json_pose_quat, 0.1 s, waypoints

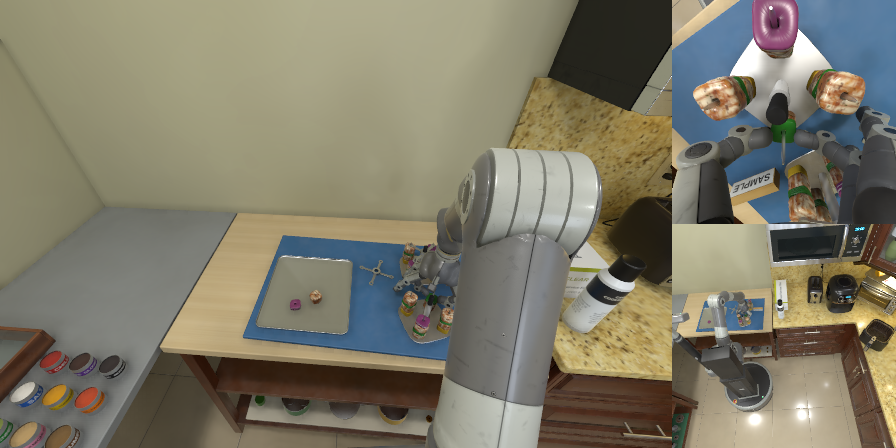R 533 -153 58, -1 0 -100, 63 78 0, 25, tips 0 -26 158, 30 101 173, 0 23 160, -30 100 173. Base. Head -2 39. Camera 26 153 753, 78 -3 -63, -4 -100 0
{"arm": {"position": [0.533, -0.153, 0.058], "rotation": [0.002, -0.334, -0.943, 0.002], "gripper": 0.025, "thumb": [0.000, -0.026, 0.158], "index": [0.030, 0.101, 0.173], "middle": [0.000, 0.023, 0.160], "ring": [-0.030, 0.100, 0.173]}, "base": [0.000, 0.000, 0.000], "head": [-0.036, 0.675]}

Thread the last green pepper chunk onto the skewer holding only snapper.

{"arm": {"position": [0.534, -0.153, 0.053], "rotation": [0.000, -0.339, -0.941, 0.001], "gripper": 0.011, "thumb": [0.000, -0.022, 0.156], "index": [0.030, 0.102, 0.173], "middle": [0.000, 0.018, 0.158]}, "base": [0.001, 0.000, 0.001]}
